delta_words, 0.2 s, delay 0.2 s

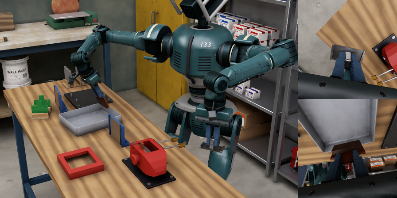R -241 728 1797, 34 91 24, -58 0 82, 25. L 206 653 1189, 0 100 0, -90 0 44, 13. Base. Camera 865, 0 39 92, 100 0 0

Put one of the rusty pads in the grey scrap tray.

R right 1 down 9 tipaway 0 close 24 L right 0 close 13 B500500500
